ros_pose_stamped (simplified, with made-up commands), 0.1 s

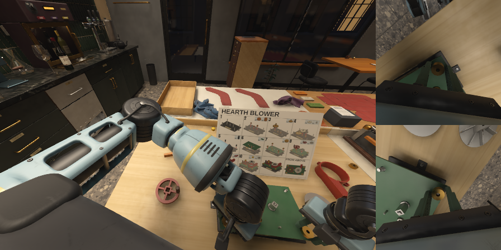R 384 -281 69, 0 0 -100, -61 -79 0, 34. L 324 -48 67, 0 0 -100, 51 86 0, 34. Base. Camera 184 30 560, 71 27 -65, 36 -93 0
right_pose: {position: {x: 0.3843, y: -0.2814, z: 0.0686}, orientation: {x: 0.947, y: -0.321, z: 0.001, w: 0.001}}
right_gripper: {position: 0.0343}
left_pose: {position: {x: 0.3238, y: -0.0481, z: 0.0673}, orientation: {x: 0.265, y: 0.964, z: 0.002, w: 0.001}}
left_gripper: {position: 0.0343}
base: {forward: 0.0000, left: 0.0000, turn_left: 0.000}

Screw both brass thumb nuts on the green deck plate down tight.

right_pose: {position: {x: 0.3848, y: -0.2811, z: 0.0690}, orientation: {x: 0.997, y: -0.083, z: 0.001, w: 0.001}}
left_pose: {position: {x: 0.3233, y: -0.0473, z: 0.0674}, orientation: {x: 0.024, y: 1.000, z: 0.002, w: 0.001}}
base: {forward: 0.0001, left: 0.0000, turn_left: 0.000}
